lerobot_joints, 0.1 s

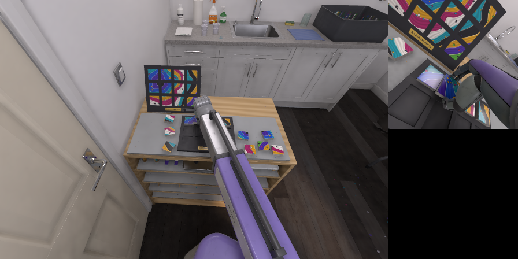R joints -41 89 170 -12 -54 21, 638 484 66, -1 1 -100, 92 40 0, 50, tips 15 14 122, 24 78 123, 6 79 123, -8 29 64, -17 32 56. Torso joints 625. Base. Camera 26 207 751, 58 29 -76, 45 -90 0
{"j1.pos": -40.7, "j2.pos": 89.4, "j3.pos": 169.7, "j4.pos": -12.0, "j5.pos": -54.3, "j6.pos": 21.3, "grip.pos": 54, "thumb_x.pos": 15.1, "thumb_y.pos": 13.7, "thumb_z.pos": 122.1, "index_x.pos": 23.5, "index_y.pos": 78.5, "index_z.pos": 122.8, "middle_x.pos": 6.5, "middle_y.pos": 78.9, "middle_z.pos": 122.7, "ring_x.pos": -7.7, "ring_y.pos": 28.5, "ring_z.pos": 64.1, "little_x.pos": -17.0, "little_y.pos": 31.5, "little_z.pos": 56.4, "t1.pos": 624.9, "forward.pos": 0.0, "left.pos": 0.0, "turn_left.pos": 0.0}

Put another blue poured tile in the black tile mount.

{"j1.pos": -39.2, "j2.pos": 88.9, "j3.pos": 174.0, "j4.pos": -11.9, "j5.pos": -53.4, "j6.pos": 20.2, "grip.pos": 38, "thumb_x.pos": 16.1, "thumb_y.pos": 29.2, "thumb_z.pos": 119.0, "index_x.pos": 22.7, "index_y.pos": 69.5, "index_z.pos": 122.4, "middle_x.pos": 6.3, "middle_y.pos": 70.9, "middle_z.pos": 121.3, "ring_x.pos": -7.8, "ring_y.pos": 28.5, "ring_z.pos": 62.8, "little_x.pos": -16.0, "little_y.pos": 30.9, "little_z.pos": 57.9, "t1.pos": 624.9, "forward.pos": 0.1, "left.pos": 0.0, "turn_left.pos": 0.0}
